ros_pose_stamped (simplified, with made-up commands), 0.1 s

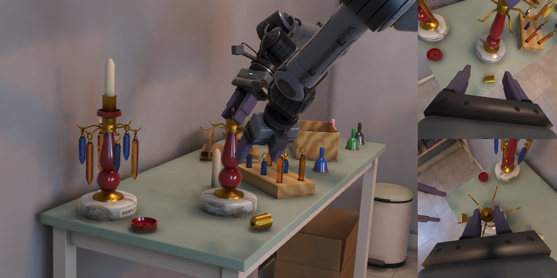R 432 76 230, 35 52 -78, 83 -56 0, 30. L 338 211 176, 42 -51 -75, -77 -64 0, 72. Base. Camera 21 1584 518, 29 -93 -22, -95 -31 4
right_pose: {position: {x: 0.4321, y: 0.0757, z: 0.2297}, orientation: {x: -0.834, y: -0.441, z: -0.294, w: 0.155}}
right_gripper: {position: 0.0299}
left_pose: {position: {x: 0.3376, y: 0.2113, z: 0.1764}, orientation: {x: 0.848, y: -0.396, z: 0.320, w: 0.150}}
left_gripper: {position: 0.0717}
base: {forward: 0.0000, left: 0.0000, turn_left: 0.000}

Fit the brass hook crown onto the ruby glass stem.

right_pose: {position: {x: 0.4318, y: 0.0751, z: 0.2280}, orientation: {x: -0.834, y: -0.441, z: -0.293, w: 0.154}}
right_gripper: {position: 0.0250}
left_pose: {position: {x: 0.3374, y: 0.2113, z: 0.1763}, orientation: {x: 0.848, y: -0.396, z: 0.320, w: 0.150}}
base: {forward: 0.0000, left: 0.0002, turn_left: 0.000}
